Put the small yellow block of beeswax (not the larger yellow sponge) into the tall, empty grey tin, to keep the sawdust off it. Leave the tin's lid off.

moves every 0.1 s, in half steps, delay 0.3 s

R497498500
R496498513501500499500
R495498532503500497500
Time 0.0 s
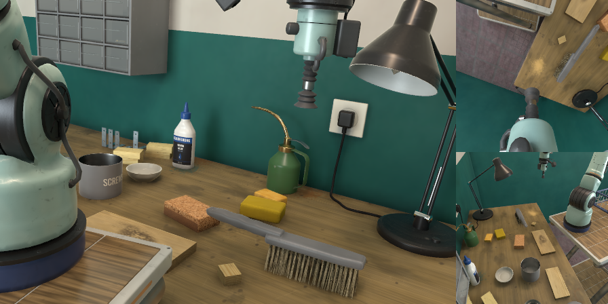C516 R522516358501600501484499599040e443436313

R495498558507504493500
R493498579513506490500
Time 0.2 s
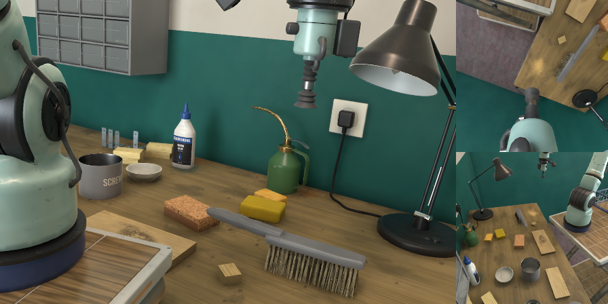C516 R521516360501600502484498599040e443436314

R490500593519510488500
R487500604521516485500
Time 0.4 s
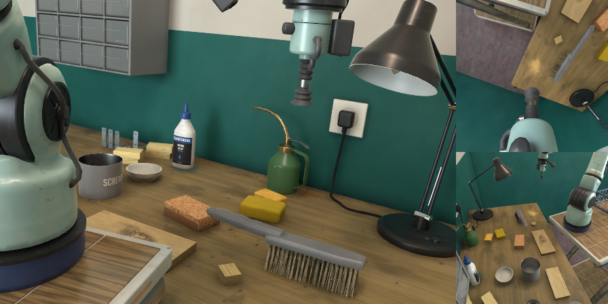C516 R521516366504600504485497599040e444434316

R486500606524520485500
R486502603526522486500
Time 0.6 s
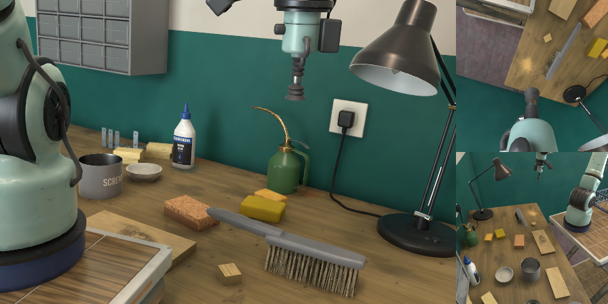C516 R520516376508599510488491599040e445433319

R486506603527524488500
R487506602527526488500
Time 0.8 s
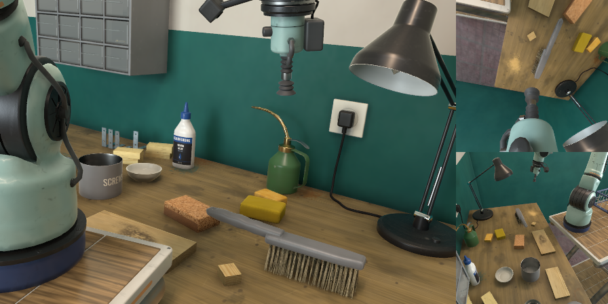C516 R519516388515597518495483598040e445430324

R487508602526526492500
R486512603525528498500
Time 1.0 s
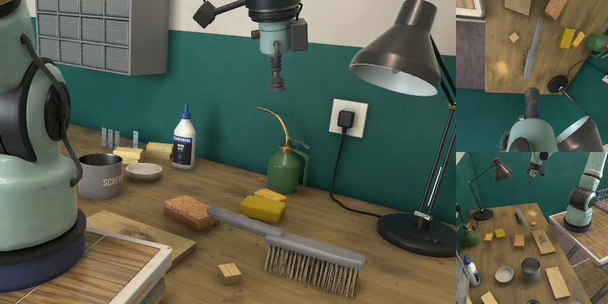C516 R518517397520595524501476597040e444429327

R487516604520530503500
R490520605514530509500
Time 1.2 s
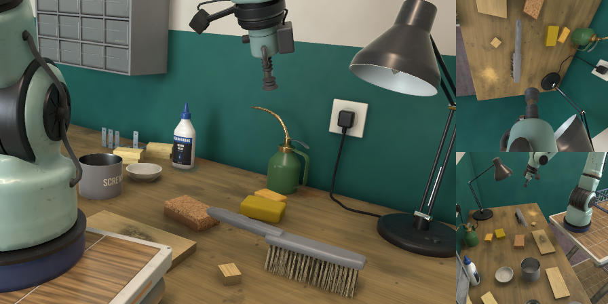C516 R516518411528591532511464593040e443424341

R491526606513530510500
R493532602511530511500
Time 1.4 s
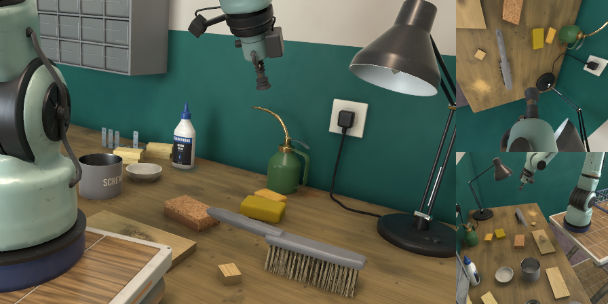C516 R515520423531588535523457588040e443422354

R498540599511528511500
R501548596511528511500
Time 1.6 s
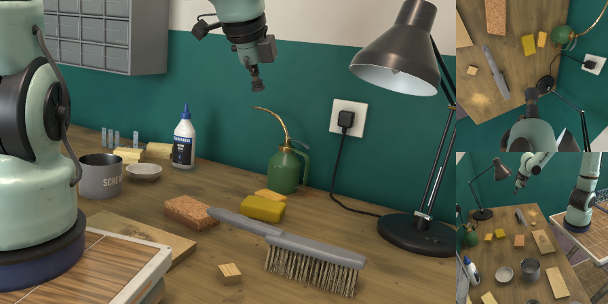C516 R514522432531588535531455584040e443421361

R508556589505526514500
R514566581497524520500
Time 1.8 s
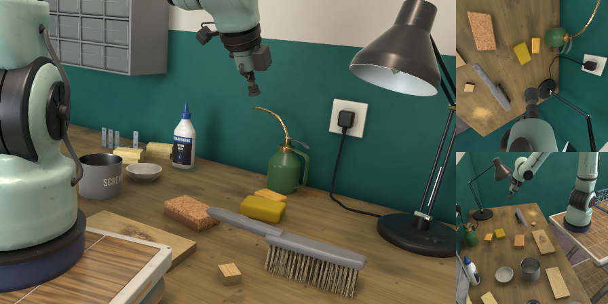C516 R514528447531588536545453576040e443423385

R520574572491522522500
R524580563487518521500
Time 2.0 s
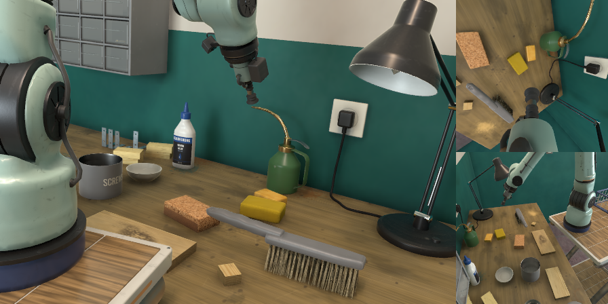C516 R515534457530589534555454570040e445426399

R533586551484514521500
R538588542481512521500
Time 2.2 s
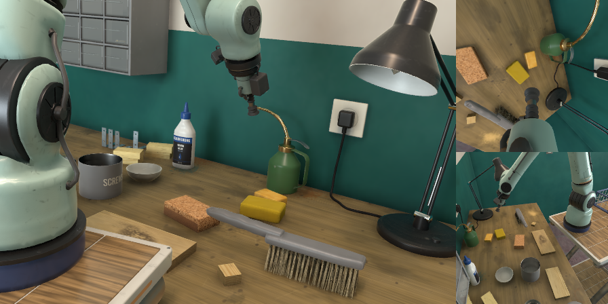C516 R517543466525592529565462566040e450432413

R541588530480506519500
R541586522480502519500
